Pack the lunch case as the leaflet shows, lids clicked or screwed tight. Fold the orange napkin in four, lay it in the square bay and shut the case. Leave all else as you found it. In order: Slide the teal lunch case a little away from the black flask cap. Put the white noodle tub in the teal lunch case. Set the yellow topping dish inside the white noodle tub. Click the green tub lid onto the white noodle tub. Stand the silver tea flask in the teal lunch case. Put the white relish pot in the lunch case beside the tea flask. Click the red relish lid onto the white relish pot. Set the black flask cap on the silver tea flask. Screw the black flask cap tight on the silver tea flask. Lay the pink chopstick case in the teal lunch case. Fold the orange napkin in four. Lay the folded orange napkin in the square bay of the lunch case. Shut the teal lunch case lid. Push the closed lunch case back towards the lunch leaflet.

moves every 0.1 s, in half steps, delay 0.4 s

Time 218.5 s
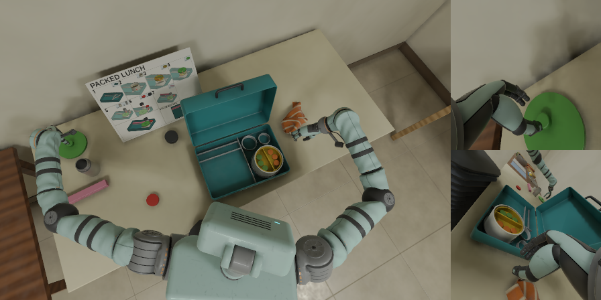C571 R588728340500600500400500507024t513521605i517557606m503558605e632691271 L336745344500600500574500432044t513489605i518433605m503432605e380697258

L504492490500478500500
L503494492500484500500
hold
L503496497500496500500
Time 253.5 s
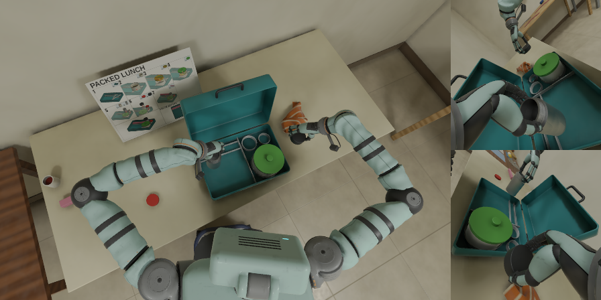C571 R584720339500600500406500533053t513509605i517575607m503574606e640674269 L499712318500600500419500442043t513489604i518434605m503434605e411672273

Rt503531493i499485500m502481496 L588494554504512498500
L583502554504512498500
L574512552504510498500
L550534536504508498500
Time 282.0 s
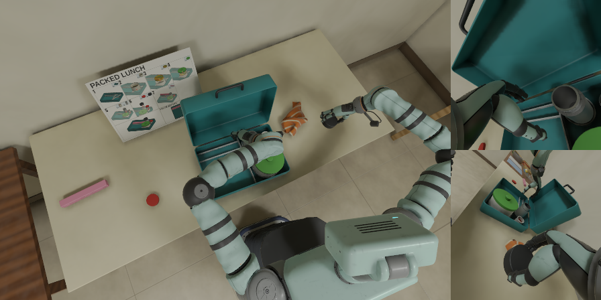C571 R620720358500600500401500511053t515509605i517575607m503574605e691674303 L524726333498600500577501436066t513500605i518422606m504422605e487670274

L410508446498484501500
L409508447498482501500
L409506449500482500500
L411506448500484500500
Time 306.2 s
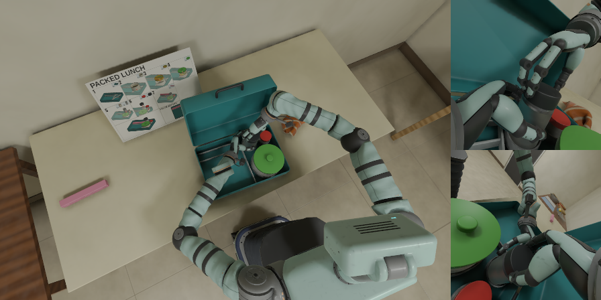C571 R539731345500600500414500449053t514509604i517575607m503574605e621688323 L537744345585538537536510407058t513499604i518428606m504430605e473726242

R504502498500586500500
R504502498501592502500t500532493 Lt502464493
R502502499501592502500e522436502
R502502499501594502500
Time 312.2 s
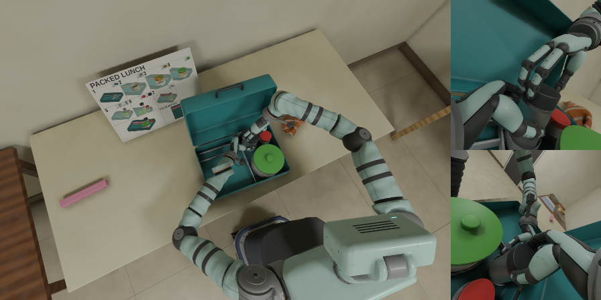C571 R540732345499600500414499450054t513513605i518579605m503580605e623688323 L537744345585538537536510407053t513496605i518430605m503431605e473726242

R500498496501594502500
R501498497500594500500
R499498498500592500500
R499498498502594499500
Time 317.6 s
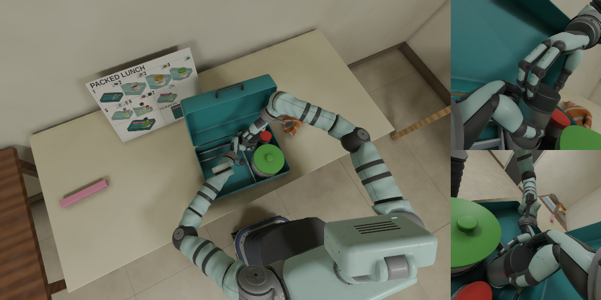C571 R539732344500600500410500455053t513508605i518572605m503573605e623687323 L537744345585538536536509407053t513496605i518430605m504431605e473725242

R502498499500594500500
R502498499500592500500
R502498499500594500500
R502498499502594499500
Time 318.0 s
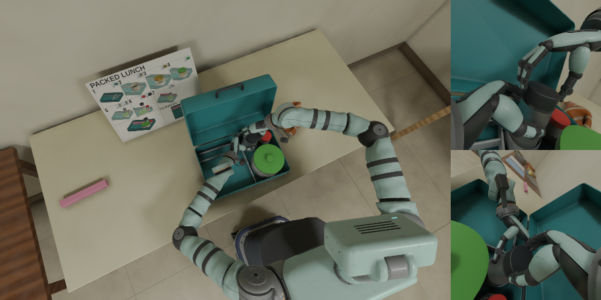C571 R539732344500600500401500514053t513508605i519573605m504573605e632679324 L537744345585538536536510407053t513496605i518430605m504431605e473726242

R502498499502594499500
R500498500502594499500e418472469
R501498502502594499500
R503498501502594499500
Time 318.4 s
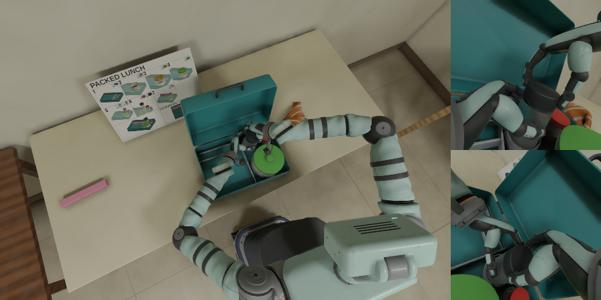C571 R539732344500600500434500575053t513508605i519572605m504573605e627665322 L537744345585538536536510407053t514496605i518430605m504431605e473726242

R503498501502594499500
R504498498502570499500
R504498498502532499500
hold
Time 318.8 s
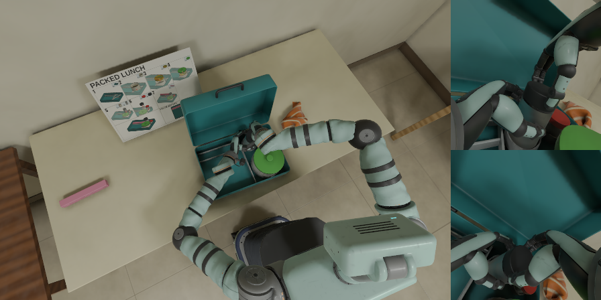C571 R538732345500600500501500600053t513507605i519572605m504572605e610659316 L537744345585538537536510407053t514496605i518430605m504431605e473726242

hold
R504496498
Rt500519498i499488499m500494499
Rt500499500i500499500m500499500
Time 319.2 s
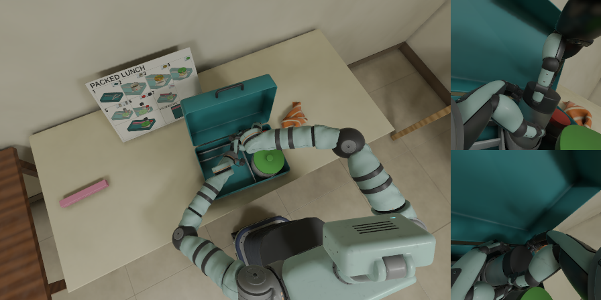C571 R538732345500600500542500591053t513507605i519571605m504572605e597660309 L537744345585538536536510407053t514496605i518430605m504432605e473726242

R504496498i500501500m500501500
Rt500499500i500502500m500502500 Lt501464493
R503496497500478500500t500499500i500502500m500503500
R503496497500440500500t500499500i500503500m500503500
R504496498498414501500t499492500i500508500m500508500
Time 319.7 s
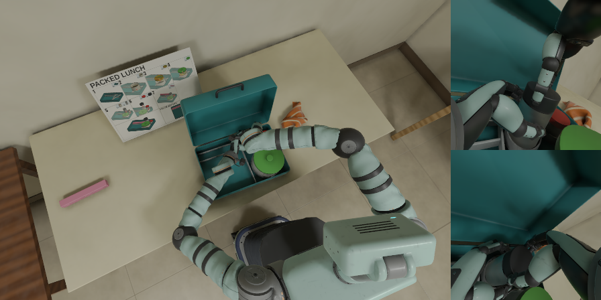C571 R538732345500600500542500591054t513505605i519571605m504572605e597660309 L537744345585538537536510407053t513496605i518430605m504432605e473726242

R504498498498408501500t499493500i499506500m500506500e582512542
R503498497499406503500t499497500m500503500
R502496495499404503500
R503496497499406503500t500502500
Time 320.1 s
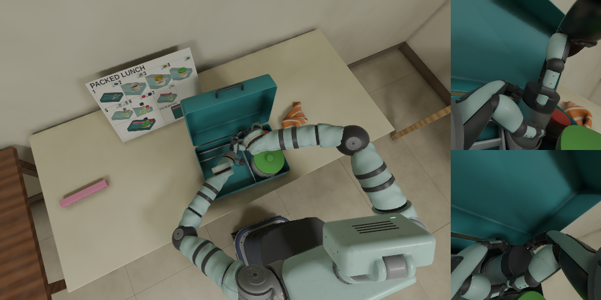C571 R538732345501600501521499598060t514502605i519574605m504575606e602659312 L536744345585538537536510407053t513496605i518430605m504432605e473726242

R504498498499406503500e562536520
R504498498499406503500
R504494498499406503500
R504494500499406503500
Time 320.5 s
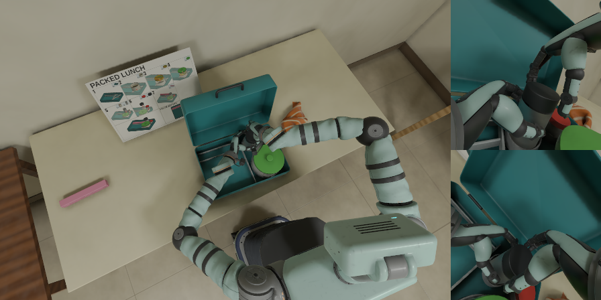C571 R538732344501600500452500587071t513497605i518580605m504581606e620662320 L537744345585538537536510407053t513496605i518430605m504432605e473726242

R503496501499406503500
R502498499499406503500
R502498499499406503500
R501498497499428503500
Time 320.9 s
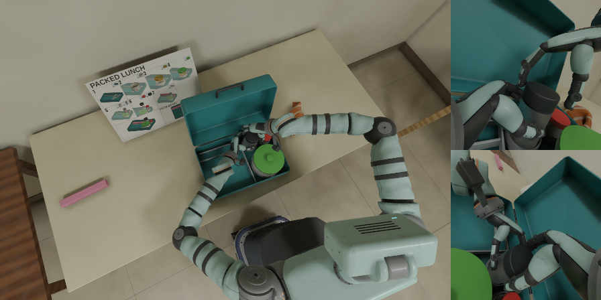C571 R539732344501600500406501534070t513498605i518580605m504580606e631671324 L537744345585538537536510407053t513496605i518430605m504432605e473726242

R502498495498466501500
R503496497500492500500
hold
hold
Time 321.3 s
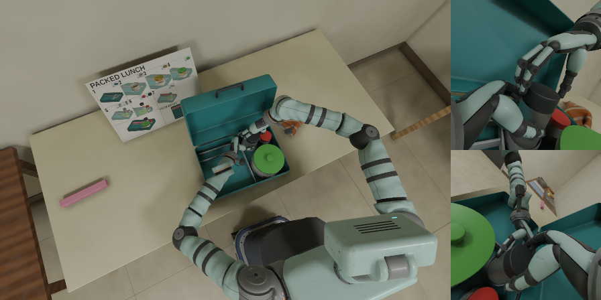C571 R539732345500600500407500463070t513498605i518580605m504580606e625685323 L537744345585538537536510407053t513496605i518430605m504432605e473726242

Rt500504500i500495500m500496500
hold
Rt500504500m500496500
Rt500504500i500496500m500495500
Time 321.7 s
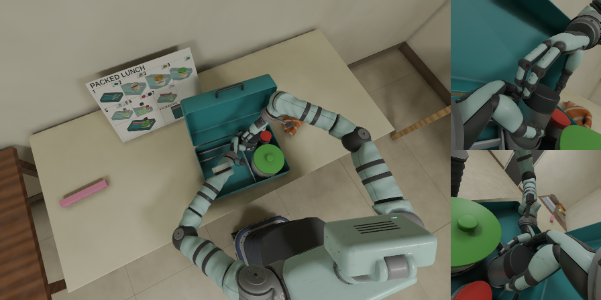C571 R539732345499600500414499449070t513498605i518580605m504580606e622687323 L537744345585538537536510407053t513496605i518430605m504432605e473726242

Rt500504500i500501500m500495500
Rt500504500i500501500m500499500
Rt500504500m500501500
Rt499500500i500499500m500499500
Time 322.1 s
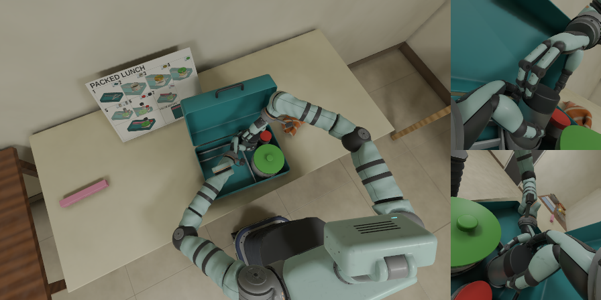C571 R539732345499600500414499449061t513502605i518576605m504576606e622687323 L537744345585538537536510407053t513496605i518430605m504432605e473726242

Rt500512499i500491500m500494499
Rt501524497i499482499m500489498
Rt502534493i499477498m500486498
hold
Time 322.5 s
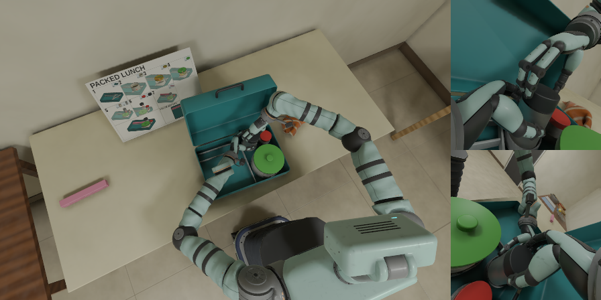C571 R539732345499600500414499449058t513506605i518576605m504576606e622687323 L537744345585538537536510407053t513496605i518430605m504432605e473726242

R501496497500520500500t502534492i500477497m500485498
R501498497500556500500
R501498497500580500500e552462511
R502498499500588500500m500485497
R502498499501588502500
R501498497501588502500
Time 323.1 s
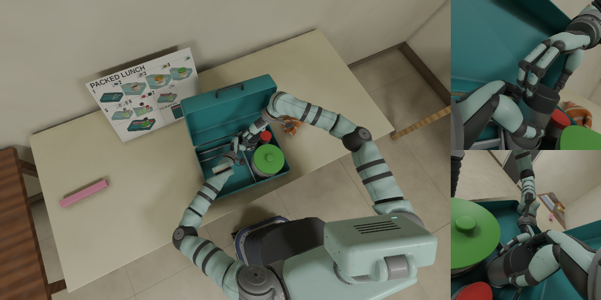C571 R539732344500600500411500455053t513508605i518573606m503573605e623686323 L537744345585538537536509407053t513496605i518430605m504432605e473726242

R501498497500586500500
R502498499500586500500
R500500500501588502500
R501498502501588502500
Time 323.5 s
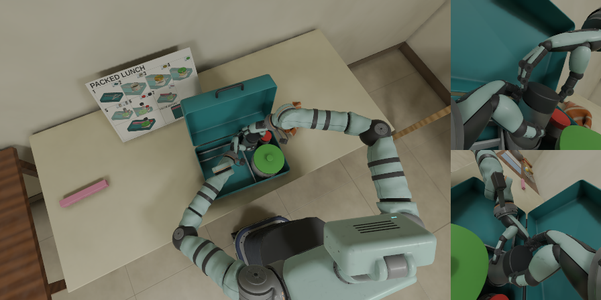C571 R539732344500600500402500518052t513508605i519572606m504573605e632674324 L537744345585538536536509407053t513496605i518430605m504431605e473726242

R503498501502578499500
R502498499502560499500
R502498499502546499500
R503498501502540499500
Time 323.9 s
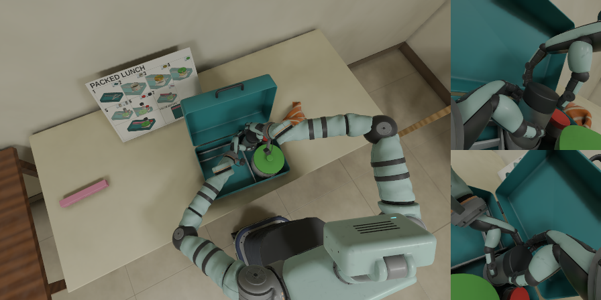C571 R539732344500600500434500575052t513508605i519572606m503573605e624661321 L537744345585538536536510407053t513496605i518430605m504431605e473726242

R503498501500540500500t502535491i498478497
R502498499500540500500
R502498499502540499500
R504498500502540499500
